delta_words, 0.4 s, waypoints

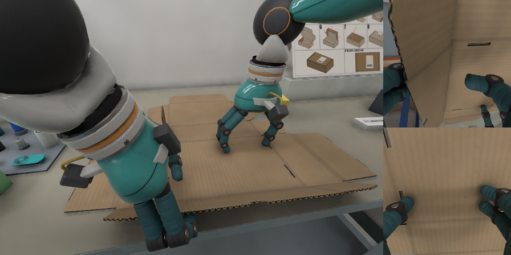R 125 235 297, -3 100 1, -99 -3 -14, 83, tips 0 -52 145, 12 48 146, -12 49 146. L -15 217 149, 34 92 21, -14 -17 98, 43, tips 0 29 130, 12 -29 131, -12 -33 132. Base. Head 0 33. Camera 253, 0 55 84, 100 0 0

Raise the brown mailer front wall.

R right 1 down 12 near 3 ccw 1 tipright 2 close 15t500508500i500497501m500497500 L left 7 up 9 away 62 tipnear 9 tipright 2 close 16t500500500i500501500m500510496 B500500500
